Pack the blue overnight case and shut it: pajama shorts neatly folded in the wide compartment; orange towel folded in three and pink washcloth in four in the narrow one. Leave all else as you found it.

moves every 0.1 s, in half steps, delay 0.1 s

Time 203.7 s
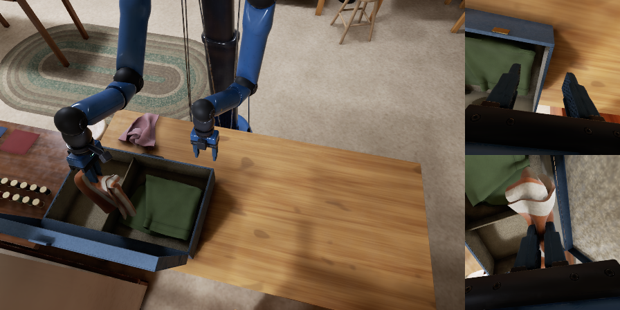C561 R386703340492596472476471407012e406683426 L469737378496598479598499479061e511716451

B503461500
B502468500
B501476500
B501483500
B501490500
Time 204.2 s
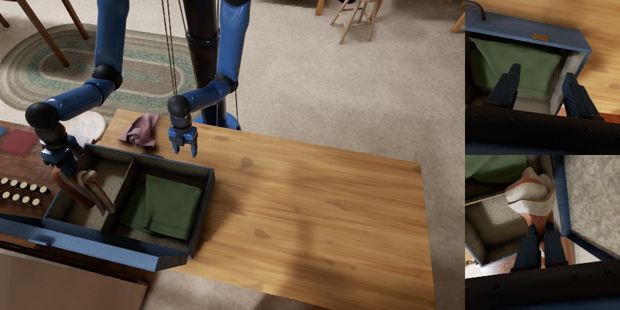C561 R368703344492596472476471407012e386683430 L451737382496598479598499478061e492716455

hold
hold
hold
hold
hold
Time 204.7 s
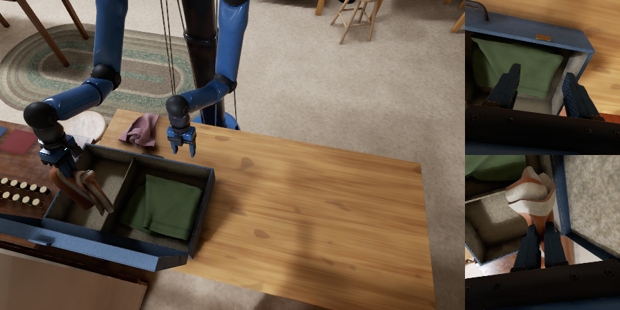C561 R367703344492596472476471407012e384683430 L451737382496598479598500478061e489716455

hold
hold
hold
hold
hold
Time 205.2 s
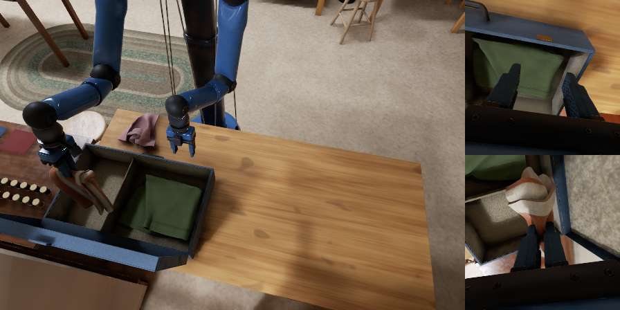C561 R367703344492596472476471407012e384683430 L450737382496598479598500478061e489716455

hold
hold
hold
hold
hold
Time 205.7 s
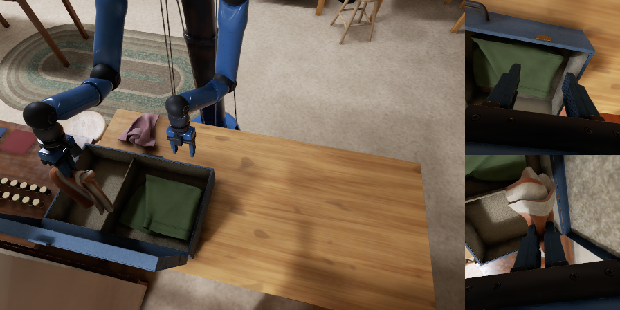C561 R367703344492596472476471407012e384683430 L450737382496598479598500478061e489716455

hold
hold
hold
hold
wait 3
R490498503
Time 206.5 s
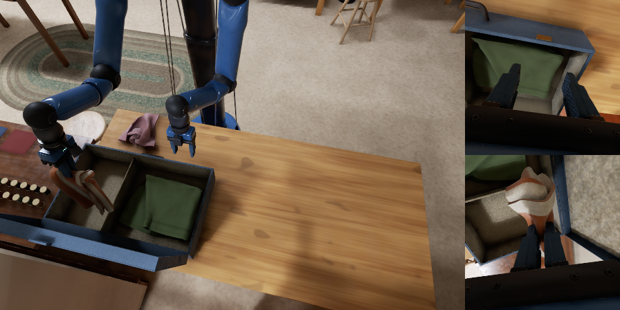C561 R367703344492596472476471407012e384683430 L450737382496598479598500478061e489716455

R478498504
R467500505500500500500
R459500507
R453500506500498498500
R452498504
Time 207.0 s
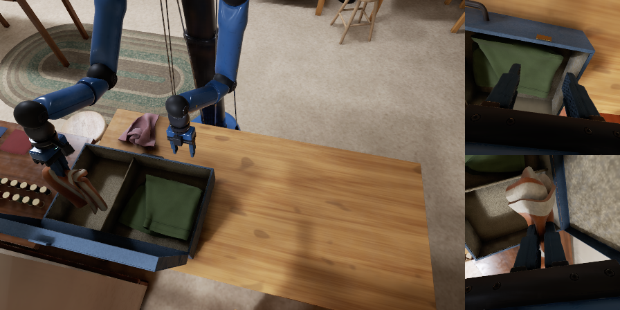C561 R359703345492596472477471407012e380683431 L450737382496598479598500478061e489716455

R456500502498498500500
R462500499
R468504497
R472510494498500500500
R475526488
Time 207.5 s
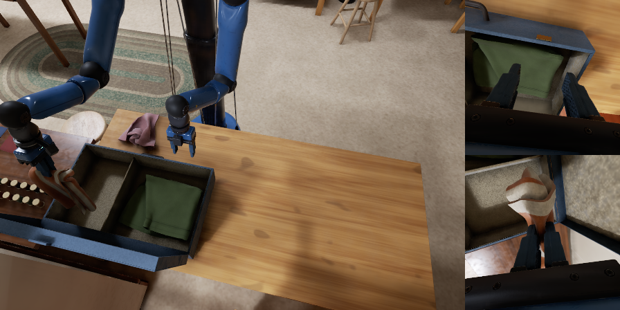C561 R348704344493596471478470407012e374681431 L450737382496598479598500478061e489716455

R477540486498500500500
R481546482
R488546481498500502500
R494542479496500502500
R496542478
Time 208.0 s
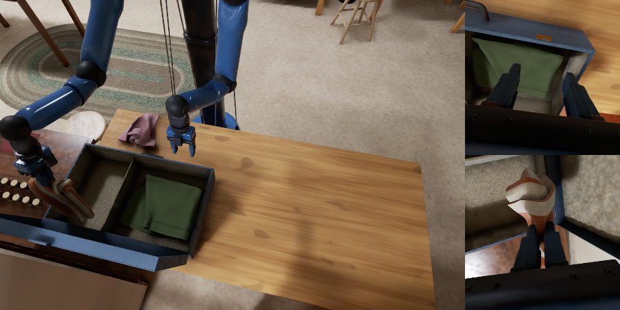C561 R343716340493595470479469407012e372680431 L450737382496598479598500478061e489716455

R496540478496502500500
R496540480496502502500
R497542486496500502500
R499542492
R502542502
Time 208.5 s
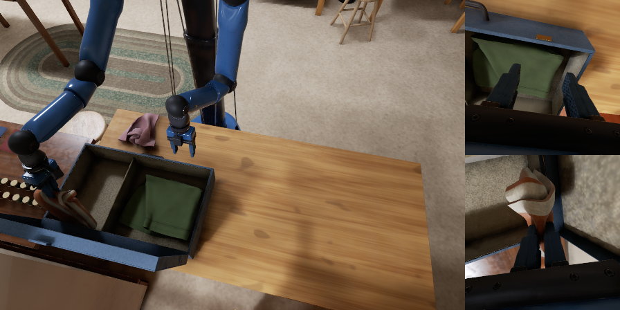C561 R342728334493594467479467408012e372678429 L450737382496598479598500478061e489716455

R503540514502502498500
R506540525504502498500
R506540529506500498500
R508540531506500498500
R508536529506500498500
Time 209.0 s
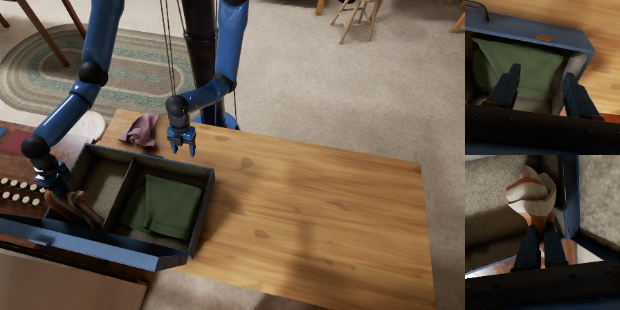C561 R343739340494595471479470407012e372682432 L450737382496598479598500478061e489716455

R508538531508500499500
R508536531508502497500
R507536533508502497500
R507532533508500499500
R507530533508500499500
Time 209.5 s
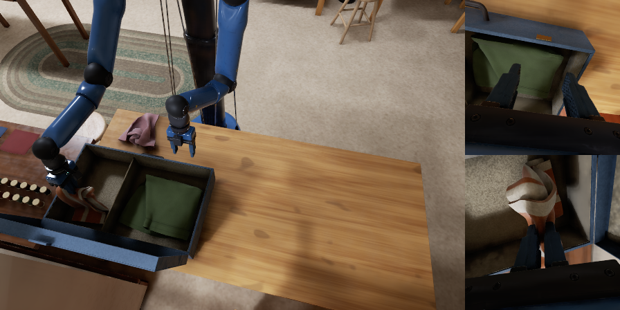C561 R345749348495597477478477405012e374688436 L450737382496598479598500478061e489716455

R508526529508500499500
R506520523506500498500
R505512516504500498500
R501506510
hold
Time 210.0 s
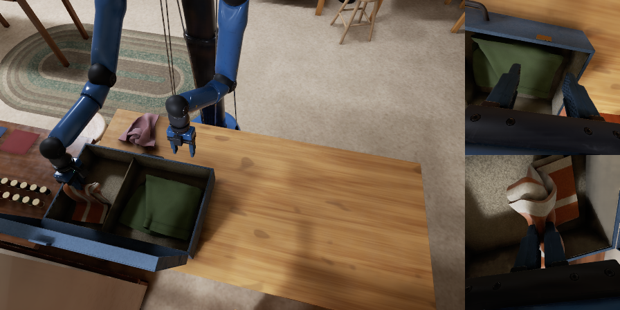C561 R347755354496598482478482404012e375692440 L450737382496598479598500478061e489716455

R500500500502500500500
hold
hold
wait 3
R502502506
R503508510502500500500
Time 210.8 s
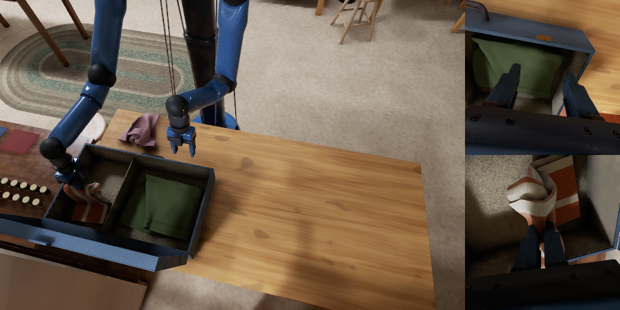C561 R346755354496598483478482404012e375691439 L450737382496598479598500478061e489716455

R505514514504500498500
R505516516
R505520518504500498500
R506524521
R508524523504500500500
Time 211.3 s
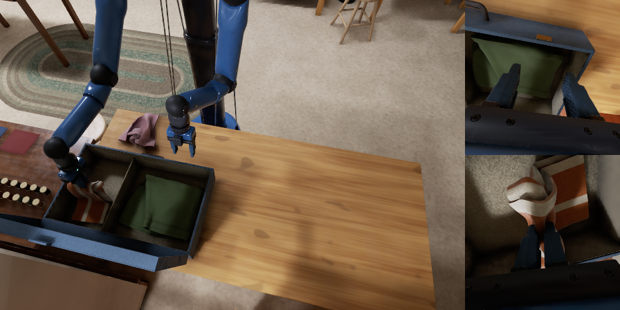C561 R347759358497599485478485404012e375694442 L450737382496598479598500478061e489716455

R508524525506500500500
R506524523506500498500
R506526523
R506524523504502498500
R506524523506500498500
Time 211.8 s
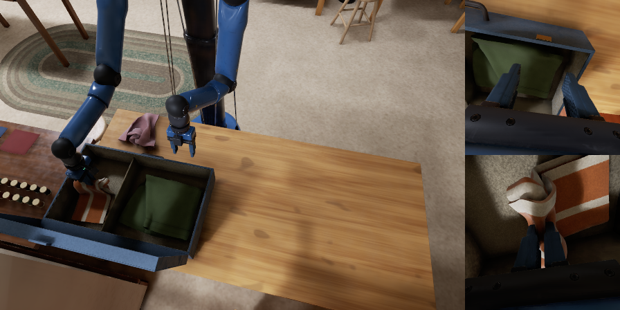C561 R349766364498599489478489403012e377697445 L450737382496598479598500478061e489716455

R506524523506500498500
R506524523
R504524522504500498500
R504524520506500498500
R506526521506500498500
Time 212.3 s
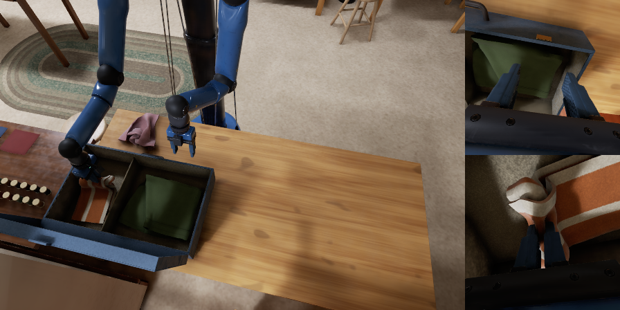C561 R351773370499600493478493403012e377700448 L450737382496598479598500478061e489716455

R506526523506500498500
R504524522506500498500
R504524520
R505524518504500500500
R505520518504500500500
